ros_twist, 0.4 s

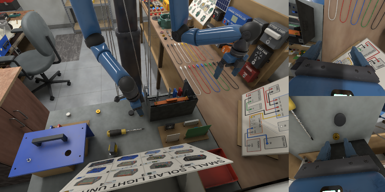R 404 -16 58, 0 24 -97, -100 -1 0, 44. L 396 443 231, 0 0 -100, 0 100 0, 94. Base. Camera 861 -78 726, -63 12 -76, 20 98 -1

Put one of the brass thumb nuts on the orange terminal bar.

right_twist: {linear: {x: 0.001, y: 0.001, z: -0.040}, angular: {x: 0.00, y: 0.01, z: 0.01}}
right_gripper: {position: 0.044}
left_twist: {linear: {x: 0.000, y: 0.000, z: 0.000}, angular: {x: 0.00, y: 0.00, z: 0.00}}
left_gripper: {position: 0.094}
cmd_vel: {linear: {x: 0.000, y: 0.000}, angular: {z: 0.000}}
